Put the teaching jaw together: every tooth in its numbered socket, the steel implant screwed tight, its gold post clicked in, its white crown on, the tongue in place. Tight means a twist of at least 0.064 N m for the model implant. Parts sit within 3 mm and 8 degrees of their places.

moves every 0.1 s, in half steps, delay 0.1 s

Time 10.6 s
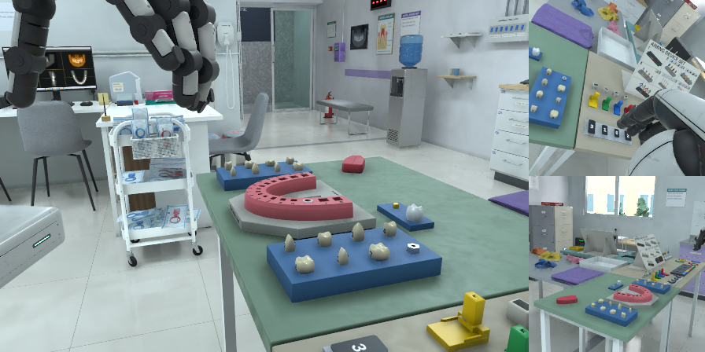C517 R467504338500600501599500489136t521485675i530648677m506649678r482650673l460647646e352435399

hold
B505502500
B517507500
B531513500
B542518501
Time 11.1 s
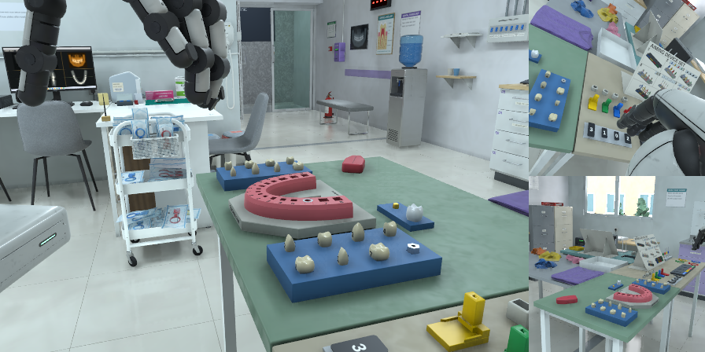C517 R472504339501600501599499489136t521484675i530648677m506649678r482650673l460647646e355435400

B545519501
B542518501
B532514500
R497498500 B517507500
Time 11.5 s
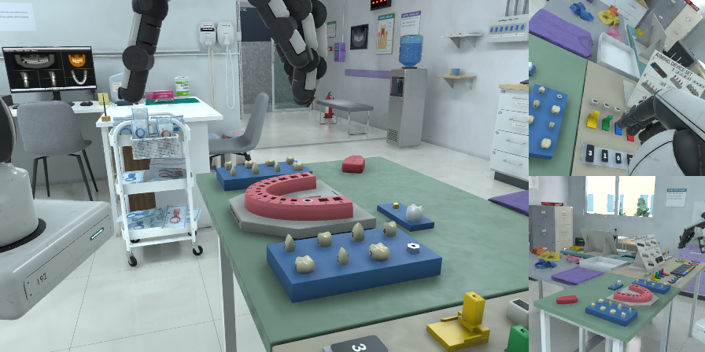C517 R492504346500600501599500490136t521484675i530648677m506649678r482650673l460647646e374435406

hold
hold
hold
hold
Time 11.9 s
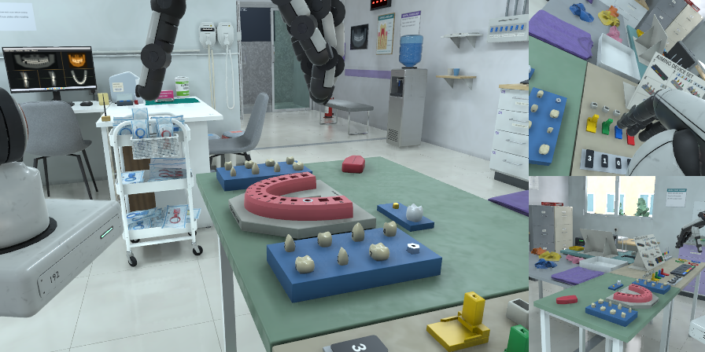C517 R494504346500600501599500490136t521484675i530648677m506649678r482650673l460647646e379435407

hold
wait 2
Ri499500500m500497500
Ri497500500m500473498r500485502l500497502
Ri494500500m501438479r501441491l502469509
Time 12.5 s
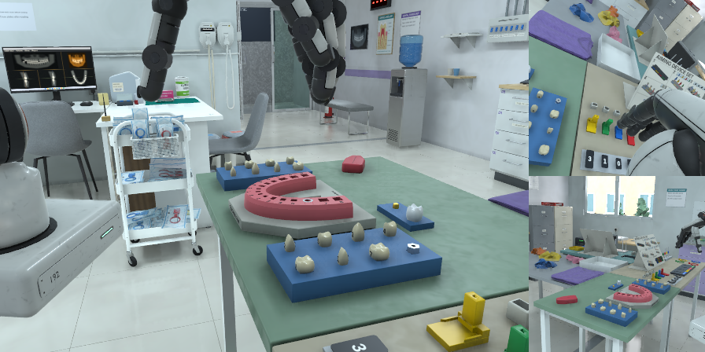C517 R494504347500600501599500490136t521484675i530649677m506648678r482650673l460647646e379435407

Ri493500499m502425446r502417458l509424494
Rm503448440r503433425l510416454
Rm502480460r502472437l506449436
Rr501496469l501488453
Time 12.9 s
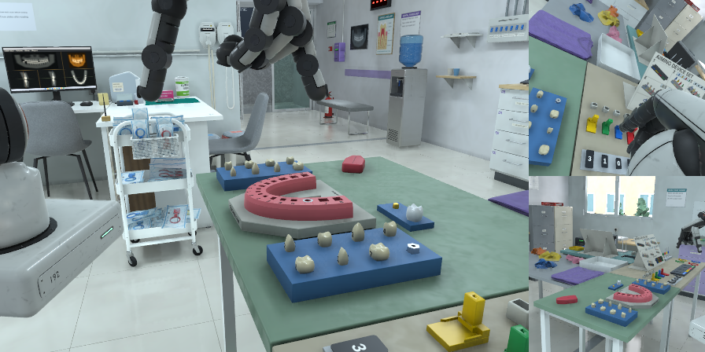C517 R494504347500600501599500489100t521484675i522644678m508566626r484561627l468567635e379435407

Rm500499491r501500493l500501483
Ri500501500r500500497l501501493
R518506506500492500500t500506501i500496500r500500498l501501495
R545518518500480500500t500511501i500490500
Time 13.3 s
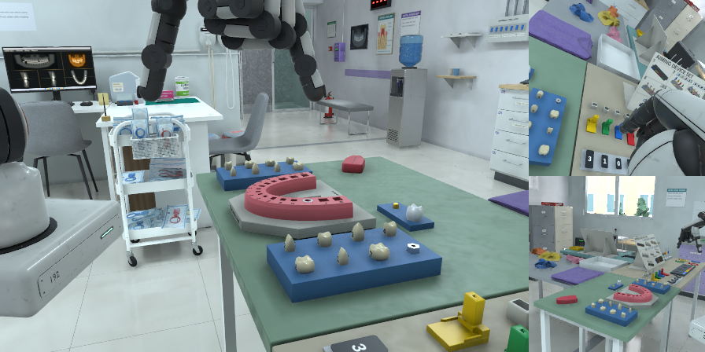C517 R494504347500600501599500490097t521484675i522643678m509562607r486557595l469554588e379435407

R575534531500466500500t500514501i500488500
R600544544500454500500t500513500i500489500
R613548554502448499500t500512500i500488500
R613548557502448499500t500512500i500488500
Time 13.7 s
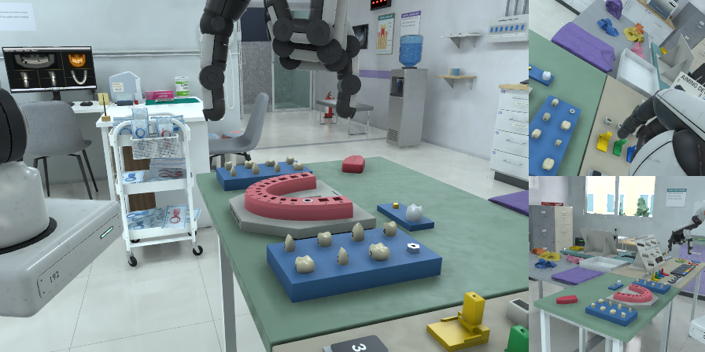C517 R509510353499600500599501514074t522500677i522630678m509562606r486557594l470555585e391434398

R612548562500448497500t500513500i500489500
R609548565502450496500t500511500i500488493
R607546569502448496500t500509498i500488487
R602546570502450496500t500509492i501489480
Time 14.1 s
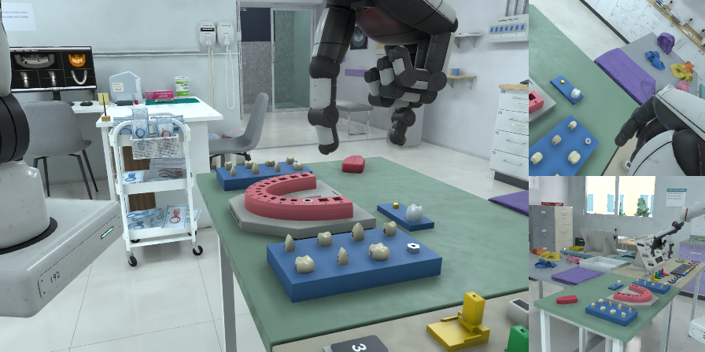C517 R534521366498600499586502551050t522516677i522613676m509562606r486557594l470555585e416438386

R586538562504458495500t501510484i502490486
R567530550505468496500t500506487i502490493
R539516530502482496500t500504491i501491499
R515504513t501507493
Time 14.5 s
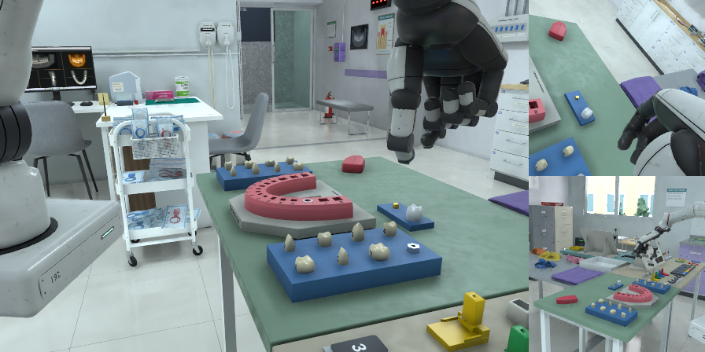C517 R553530379498600500565501576030t523528662i524597657m509562606r486557594l470555585e438450382

R501496502502498496500t502512494
hold
Rt499497502i500497499m500500499
Rt500501498i501493497m500500496r500501497l500501497
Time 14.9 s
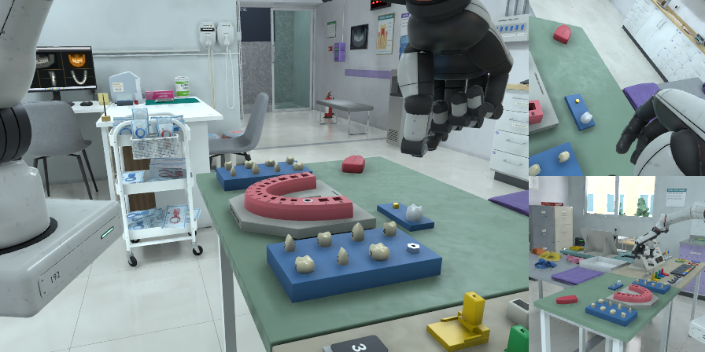C517 R555531381500600500563500578016t524539655i524592657m509561606r486557594l470555585e441451382

Rt501503499i500500499m500501500r500501500l501500500
Rt501506497i500498499m500501500r500500499l501500500
R496496498t500502500i499503501m500500503r500500502l500500502
Rt500500501m500500502l500500501
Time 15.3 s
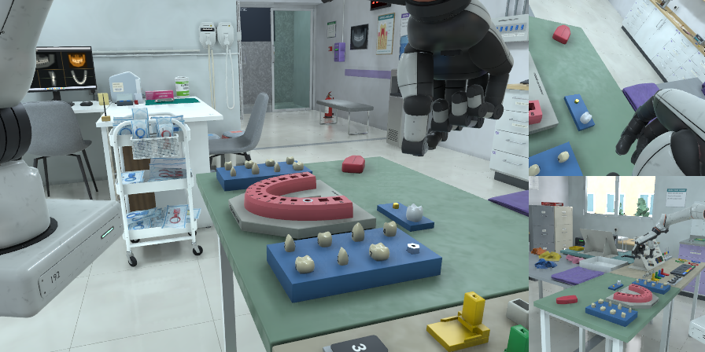C517 R555531381500600501563500578014t524541654i525590655m509562604r486557593l470555584e440451382

Rr500500501
hold
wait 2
R497508500e500510500
R497522500e500524500
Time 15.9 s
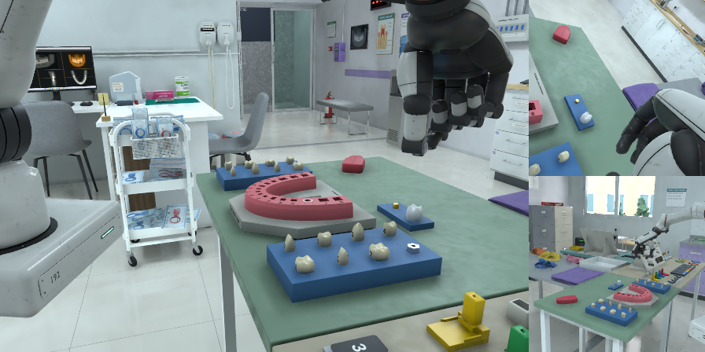C517 R555531381500600501563500578014t524541655i524592656m509562605r486557594l470556585e440451382

R497538500e501538502
R498546501e503544500
R498550501e503544500
R497546500e503542500
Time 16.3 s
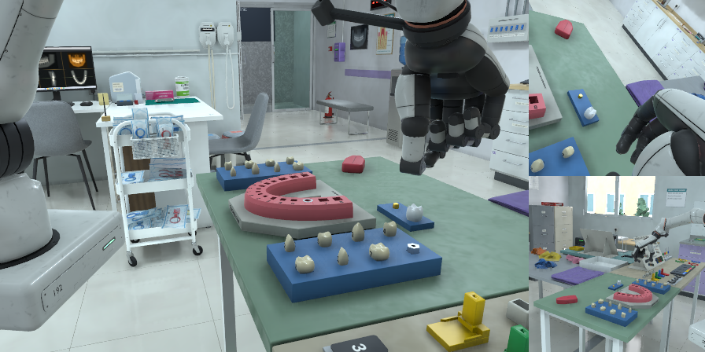C517 R555538381500600500563500578014t524541655i524592656m509562605r486557594l470556585e440458382

R497538500e500540500
R497534500e500540500
R498534501e500540500
R497538500e503542500
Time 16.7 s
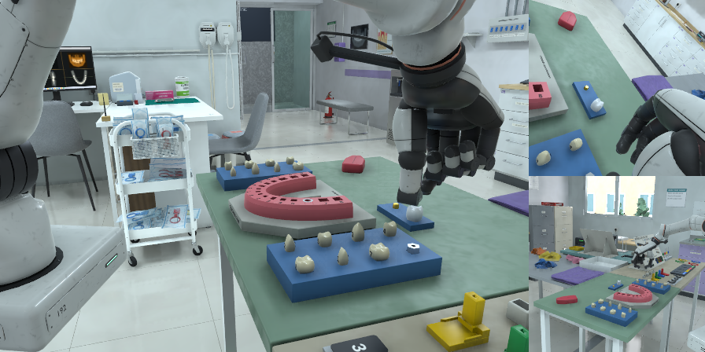C517 R555548381500600501563500578014t524541655i524592656m509562605r486557594l470556585e440467382

R499538498e502542499
R499532498e500542500
R498518501e498532501
hold
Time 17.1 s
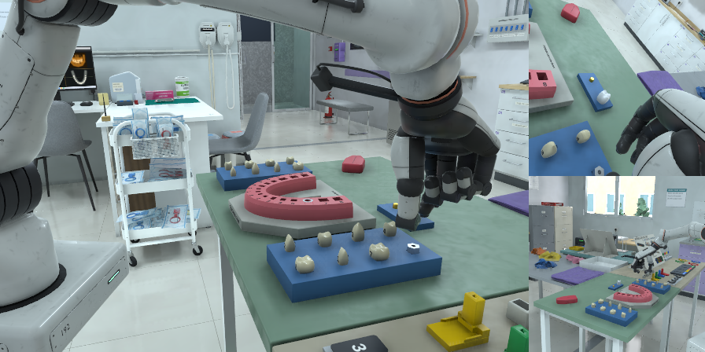C517 R555556381500600501563500578014t524541655i524592656m509562605r486557594l470556585e440476382

hold
hold
hold
hold
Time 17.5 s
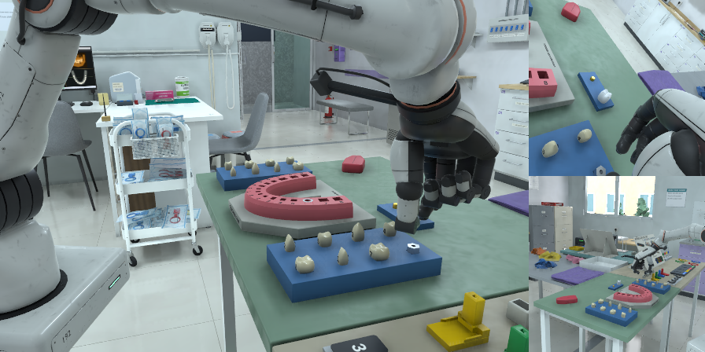C517 R555557381500600501563500578014t524541655i524592656m509562605r486557594l470556585e440478382

R499518498
R499536498500502500500
R497544500
R497536500
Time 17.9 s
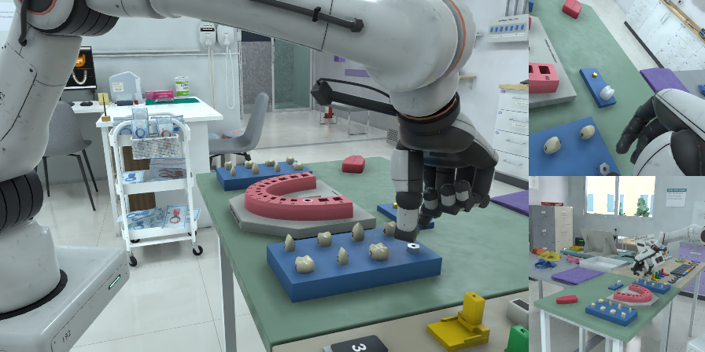C517 R555561381500600501563500577014t524541655i524592656m509562606r486557594l470556585e441478382

R497526500
R499516498
R497512500
R497510500
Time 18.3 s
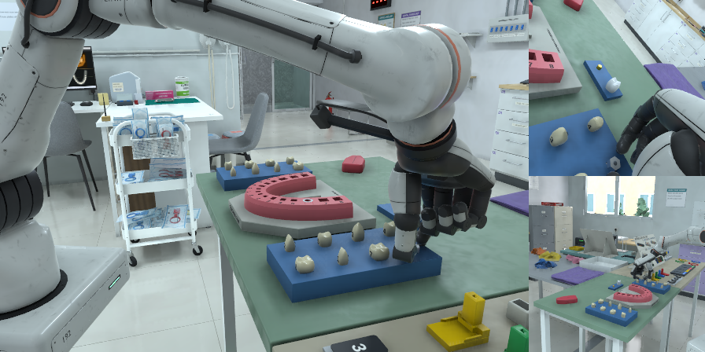C517 R555567381500600501563500577014t524541655i524592656m509562606r486557594l470556585e442479381

R497510500
Ri500501501
hold
R497508500i500501502
Rt501503500i500499501
R497504500t500505500i500497501
R496500501i500496501
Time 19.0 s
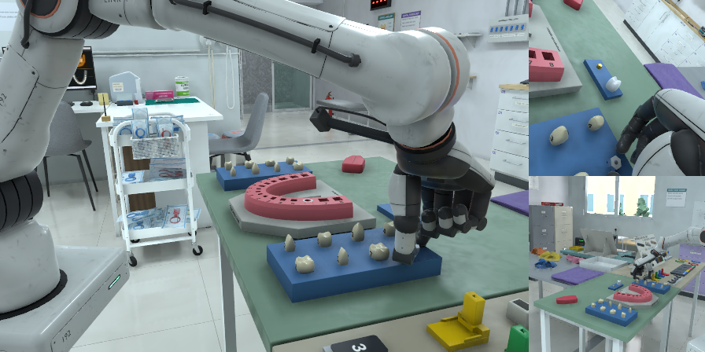C517 R555568381500600501564499577014t524542654i525591655m509562606r486557594l470556585e442479381

Rt500503500
R496500498t500502500i500496501
Rt500502500i500496501
Rt500503500i500496500
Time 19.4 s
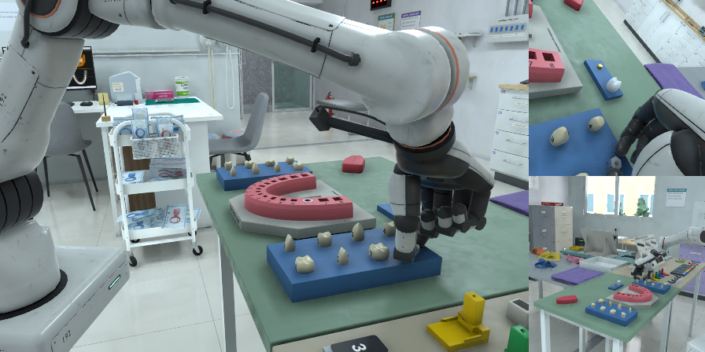C517 R555568381500600501564499577007t524546655i525587656m509562606r486557594l470556585e442479381

Rt500503500i501495500
Rt500503500i501495500
Rt500499500i500501500
Rt501502498i500499499m500500499r500500499l501500499
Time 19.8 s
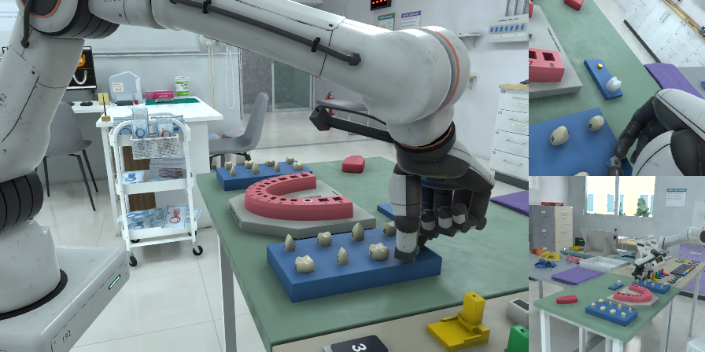C517 R555568381500600501564499577002t524549655i526582656m509562605r486557594l470556585e442479381

Rt501505497i501496498m500499495r500500496l501500496
Rt501507497i501494497
Rm500500495r500500496l501501496
R498496501t500506498i500494498m500500495r500500496l501501496
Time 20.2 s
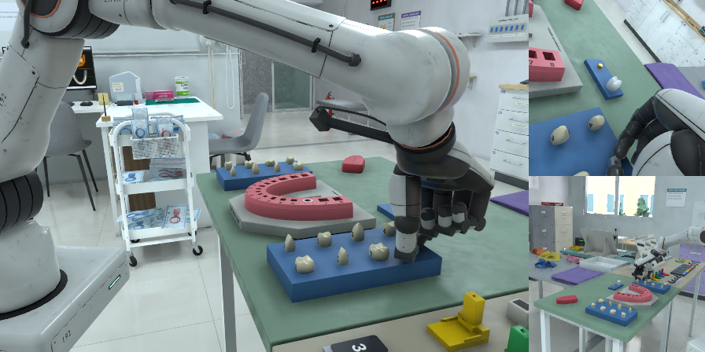C517 R555568381500600501564500577000t525550654i526582655m509561601r486557590l470556582e442479381

R498486501r500500496
R498472501t501506498m500500496r500501496l500501497
R497448500t501507498i501494498m500500496r500501496l500501497
R494432505500496500500m500500496r500501496l500501497
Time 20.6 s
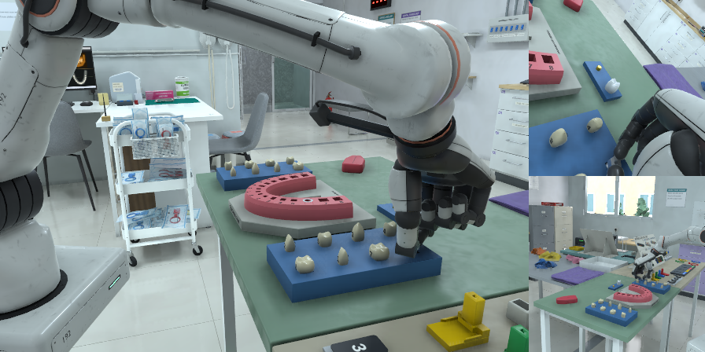C517 R555565381500600500564500577000t524550654i526581656m509561596r486557586l470557577e441478382

R473434531500480500500t501507497i501493497m500501496r499501496l500501497
R450452562501464502500
R431474584500450503500m500502498r499502498l500501498
R421492594500444503500
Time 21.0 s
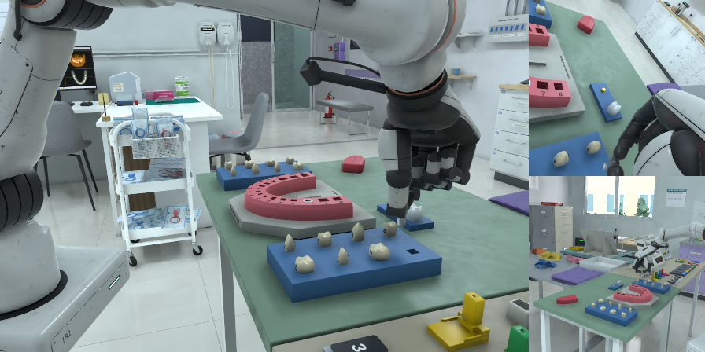C517 R549553387501600501552499585000t525551654i526581657m509562591r486558581l469558573e437475384

R418502597501442502500
R420504595502442503500m500501499r500502499
R423504593501444504500
R431502584501450504500
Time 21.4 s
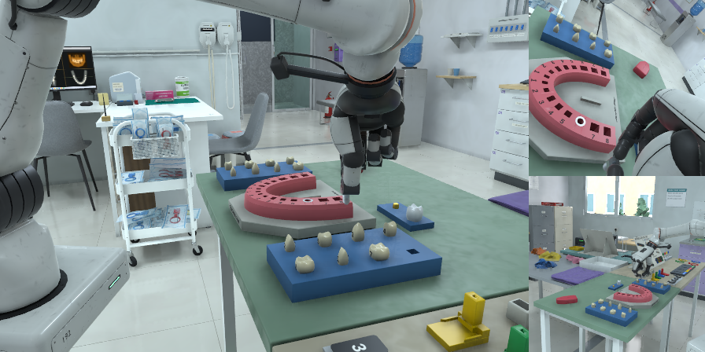C517 R532552408502600500512500599000t525551654i526581657m509564590r486560580l469559572e432471391

R447500562502464506500
R464502538502476506500
R482502519502488503500
hold
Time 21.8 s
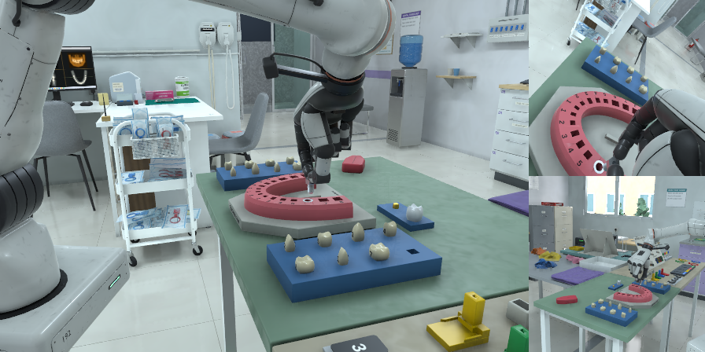C517 R521553421500600500484500599001t525551654i526581657m509564589r486561579l469559572e429470396

R497498500
hold
R499500498500500503500
R500512500492500503500
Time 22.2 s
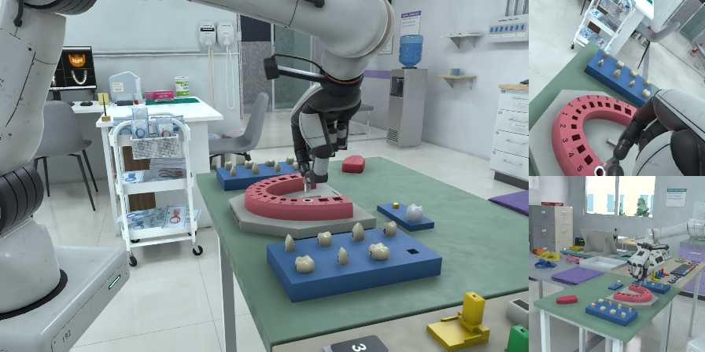C517 R520553422500600500482499598001t525551654i526581657m509564589r486561579l469559572e430470396

R501522502486500501500
R498524501
R497518500
R496516498
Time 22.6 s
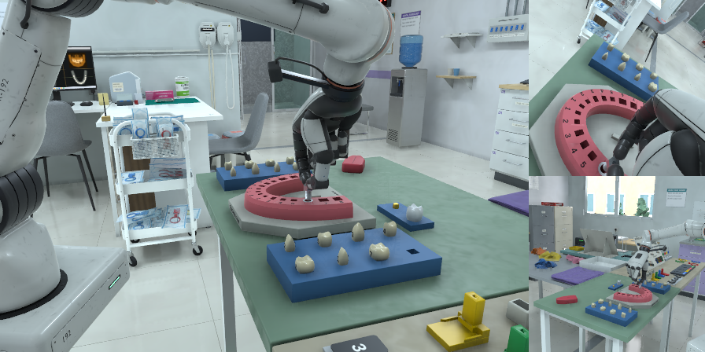C517 R520557422498600494482506598001t525551654i526581657m509564589r486561579l469559572e431470397

R497518500499500498500
hold
hold
R499506496500542500500
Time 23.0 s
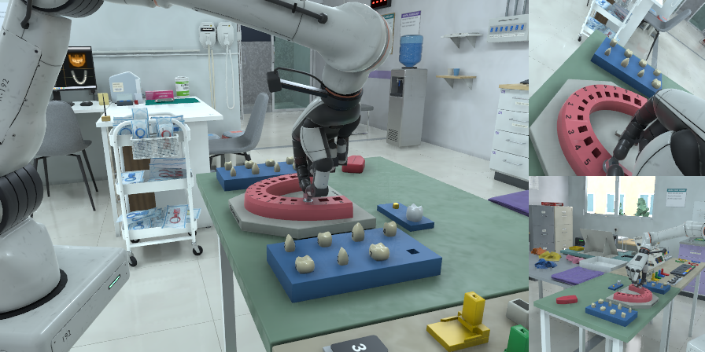C517 R520560422499600493482507598001t525550654i526581656m509564589r486561579l469559572e431471397

R501506494500584500500
R498504494499594498500
R498504494500590497500
R496504495500584497500
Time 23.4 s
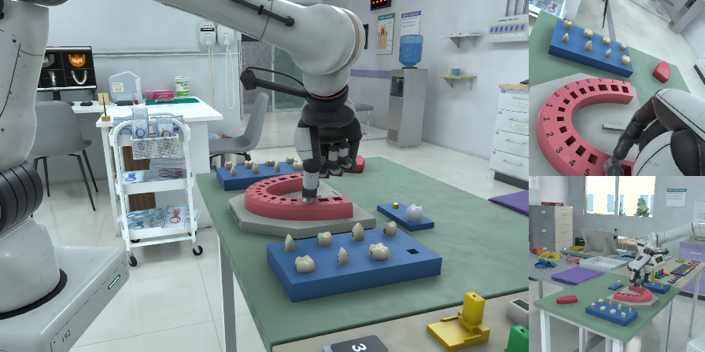C517 R521560422494600494529508595001t525550654i526580656m509564589r486561579l469559572e420466397

R496504495499574496500
R495504496498564497500
R496504498498560497500
R496504498498556497500
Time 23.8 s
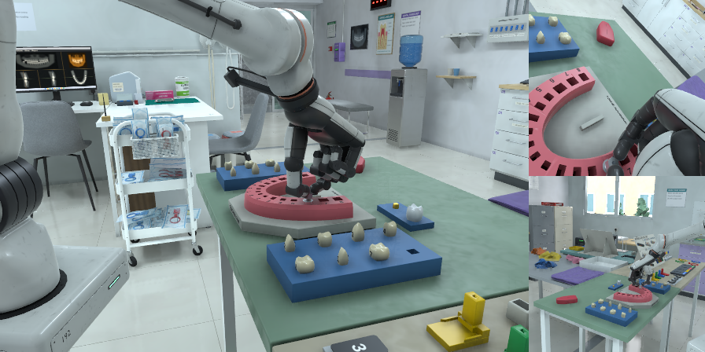C517 R520560421492600498576508565001t524550654i526580656m509564589r486561579l469559572e405462398

R496504498499550498500
R496504498499548498500
R496504498497548500500
R497504500497546500500
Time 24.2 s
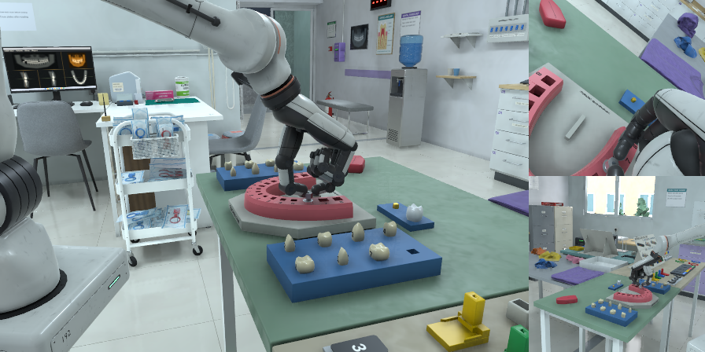C517 R520560420492600501595508530001t524550654i526580656m509564589r486561579l469559572e397461399

R497504500497546500500
R497504500499546498500
R497504500497546500500
R497504500498546501500
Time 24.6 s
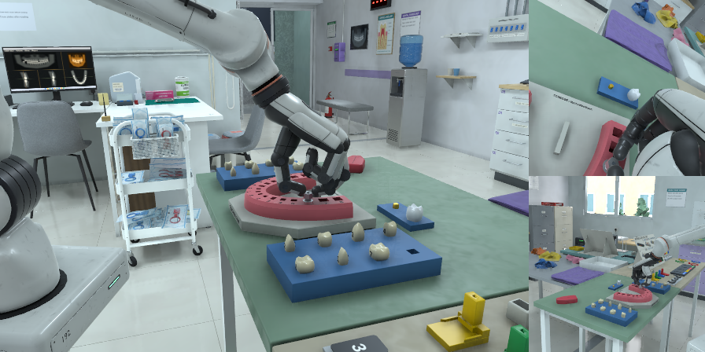C517 R519560420492600503600508495001t524550654i526580656m509564589r486561579l469559572e394460399

R497504500498550501500
R496504501497560500500
R496504501497568500500
R498504501497576502500
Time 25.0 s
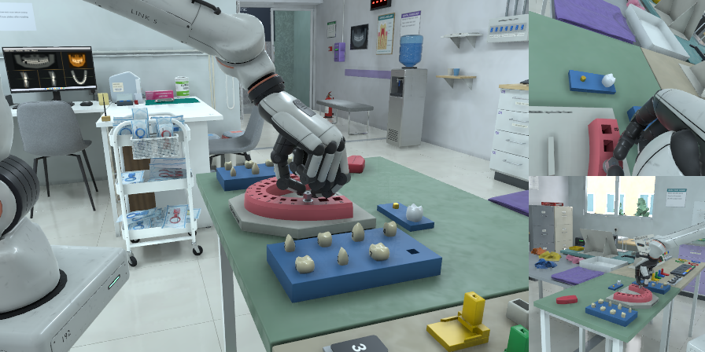C517 R519560420494600506590508456001t524550654i526580656m509564589r486561579l469559572e396461400

R497502502497590502500
R497502502497604502500
R497502502498610501500
R500502503500610503500
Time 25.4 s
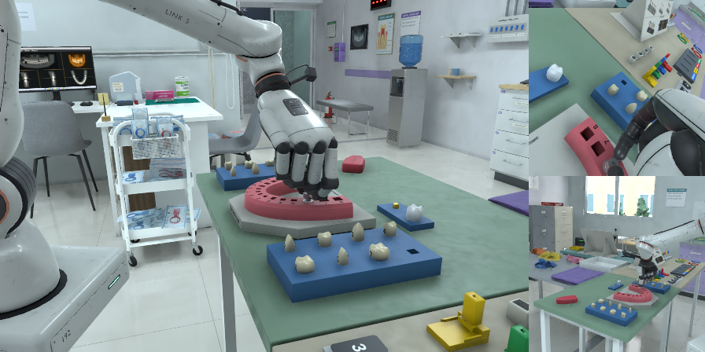C517 R518560420499600508542508410001t524550654i526580656m509564589r486561579l469559572e408463406

R500502503498608504500
R501502504498610504500
R501504504500612503500
R502504503501600502500
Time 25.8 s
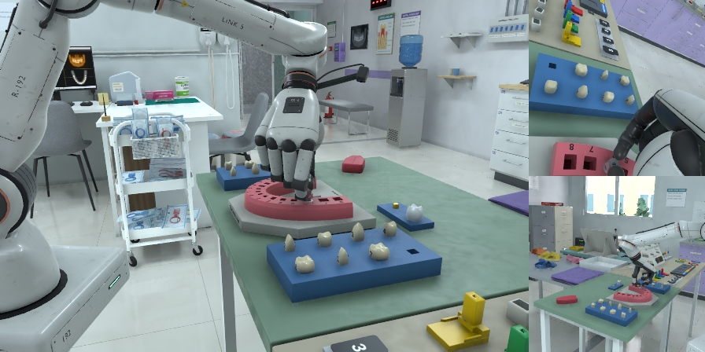C517 R517560422504600505462507408001t523550654i526580656m509564589r486561579l469559572e429471413

R503502500501560502500
Rt503507498
R500502497
R500502497501500502500
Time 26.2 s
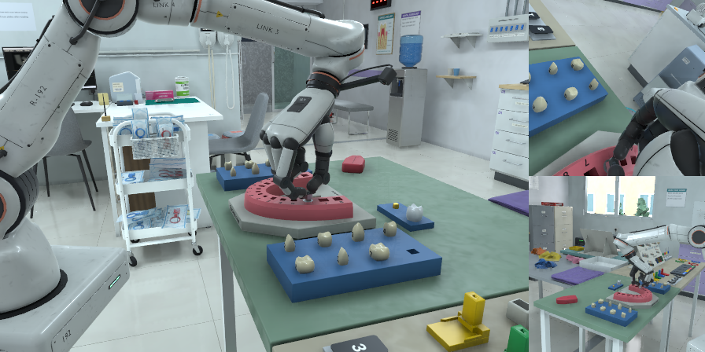C517 R518560422506600503424506436001t524551654i526581656m509564589r486561579l469559572e439477414

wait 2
Rt502505498i501495497
Rt500501499i500498499
Rt500499500i500501500
Rt500498500i500501500
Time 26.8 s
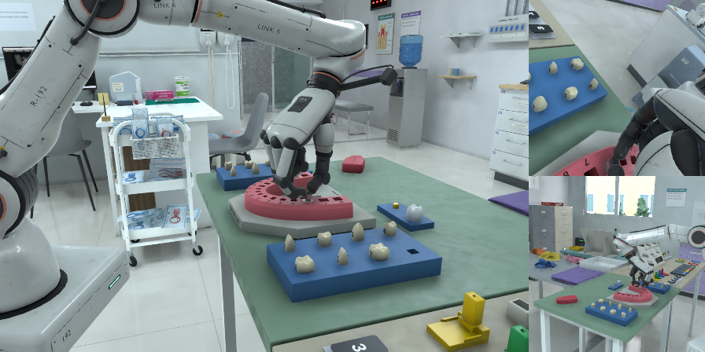C517 R518560422506600503424506436001t524551654i526581656m509564589r486561579l469559572e439477414

Rt500497500i499502500
Rt500497500i499503500
Rt500494500i499507500m500499503r500499502l500499502
Rt501494500i499508500m500498509r500498506l501498505
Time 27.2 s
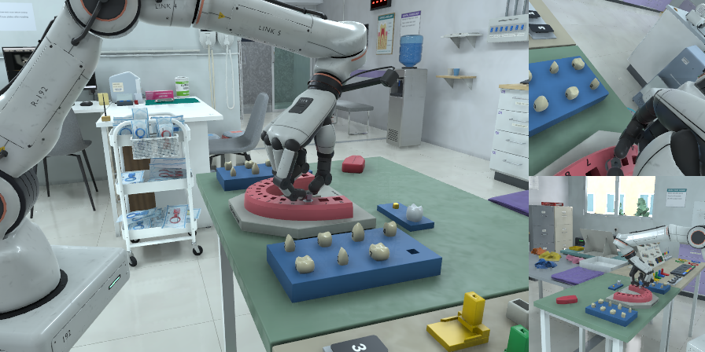C517 R518561422505600503424506436006t524547654i525584656m509564589r486561579l469559572e440477414

Rm500497511r500495507l500498504
Rm500499510r500498508l501498507
Rm500500507r500500505l501500505
Rm500500503r500501505l501500504
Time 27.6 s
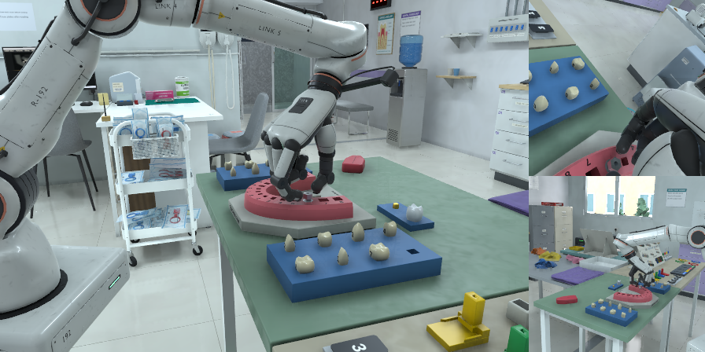C517 R518561422505600503424506436013t524542654i524592656m509561602r486557589l469556580e440477414

R498498497500490500500m500500502r500500503l500500502
R498498497496448501500r500500503l500500502
R496498498494408502500m500501502r500499502l500500502
R496494498494394502500
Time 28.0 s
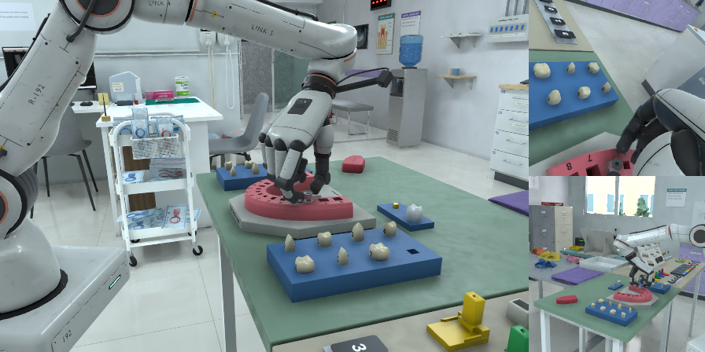C517 R518561422504600503443504418014t525542654i524592656m509561604r486558593l469556583e437476415

R498494497494390502500l501499501
R500494497494388502500l501499501
R499496498496390501500
R498496497500398500500
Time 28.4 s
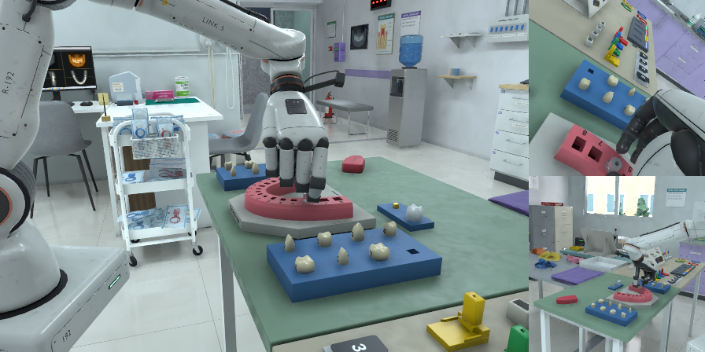C517 R518561421499600501522501403014t525542654i524592656m509562606r486557594l470555585e419466411

R498496497502404499500
R499494496502412496500
R499496496502420496500
R500496497502424496500
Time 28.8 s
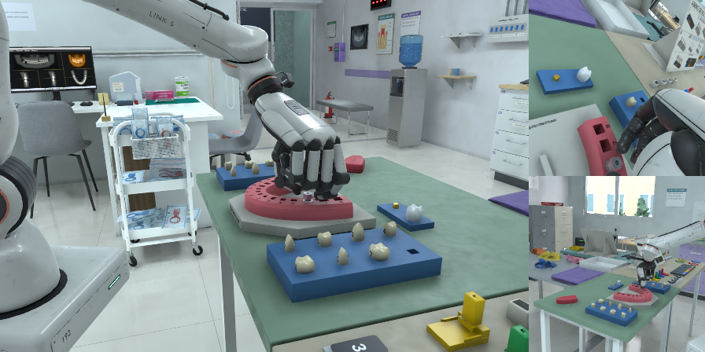C517 R518561421498600500581502441014t525542654i524592656m509562606r486557594l470555585e400461402

R500496497502438496500
R500494497503454498500
R500496497503460498500
R500498497503462498500
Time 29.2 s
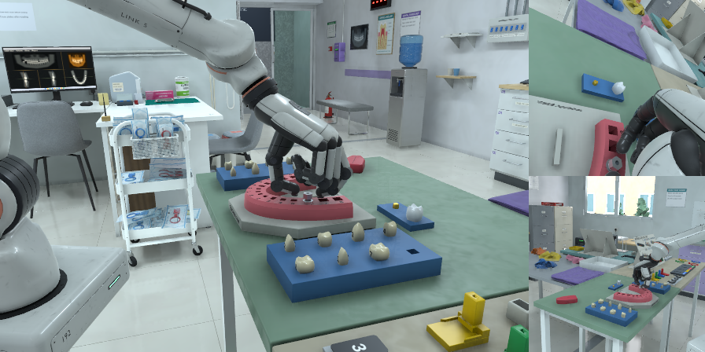C517 R519560421498600500598502481014t525542654i524592656m509562606r486557594l470555585e392460399

R500498497502462499500
R500496497502462499500
R500496497502462499500
R502498496502462499500
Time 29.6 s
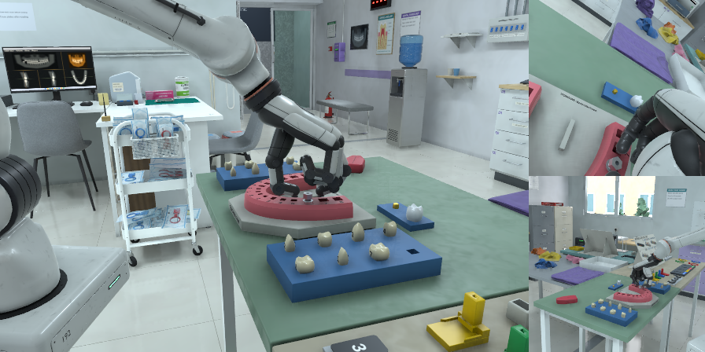C517 R519560421499600499599501510014t525542654i524592656m509562606r486557594l470555585e391460398

R502498499503462500500
R502498499503464500500
R502498499503464500500
R502498499503458500500
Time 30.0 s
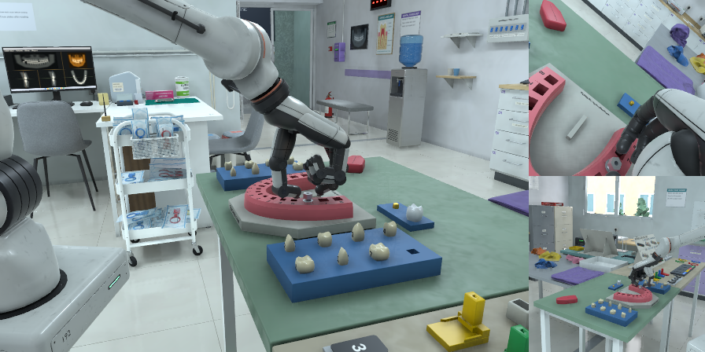C517 R519560421499600499592501538014t525542654i524592656m509562606r486557594l470555585e394460398

R500498500503452500500
R501498502503448500500
R503498500503446500500
R503498500503440500500
